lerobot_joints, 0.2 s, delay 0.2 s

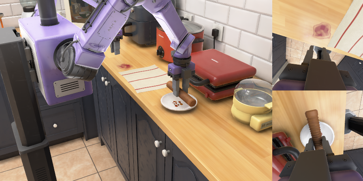R joints 154 20 7 116 -19 -50 131, 455 -270 70, 0 -1 -100, -99 11 0, 31. L joints 152 48 28 125 -41 -75 75, 409 235 98, 0 0 -100, 7 -100 0, 30. Torso joints 768. Base. Camera -163 -1042 606, 42 78 -47, 87 -49 -3
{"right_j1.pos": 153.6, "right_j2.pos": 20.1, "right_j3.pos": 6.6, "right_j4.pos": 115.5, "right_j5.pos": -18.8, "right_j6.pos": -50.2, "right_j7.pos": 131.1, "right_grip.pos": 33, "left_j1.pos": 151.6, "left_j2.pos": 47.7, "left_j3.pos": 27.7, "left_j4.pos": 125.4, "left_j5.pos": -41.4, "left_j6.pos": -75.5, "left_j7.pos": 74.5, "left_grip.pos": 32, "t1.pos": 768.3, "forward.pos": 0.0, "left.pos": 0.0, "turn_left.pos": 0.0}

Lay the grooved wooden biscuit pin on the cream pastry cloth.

{"right_j1.pos": 148.0, "right_j2.pos": 5.4, "right_j3.pos": 21.8, "right_j4.pos": 111.1, "right_j5.pos": -10.7, "right_j6.pos": -49.4, "right_j7.pos": 142.9, "right_grip.pos": 23, "left_j1.pos": 151.7, "left_j2.pos": 47.8, "left_j3.pos": 27.6, "left_j4.pos": 125.5, "left_j5.pos": -41.3, "left_j6.pos": -75.5, "left_j7.pos": 74.5, "left_grip.pos": 32, "t1.pos": 767.7, "forward.pos": 0.0, "left.pos": 0.0, "turn_left.pos": 0.0}
